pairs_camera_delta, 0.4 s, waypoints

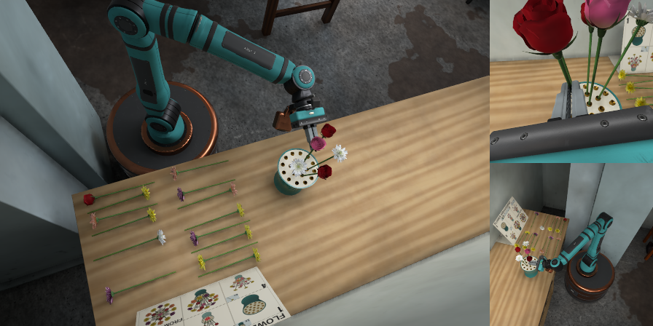R 231 -56 1048, 23 97 2, -89 22 -41, 4. Base. Camera 1968, 11 -37 -92

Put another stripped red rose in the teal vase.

position x=-2 y=+5 z=+8 rotation rx=+0.3 ry=-0.3 rz=+0.1 grip=+3 | base forward=+0 left=+0 turn_left=+0.0
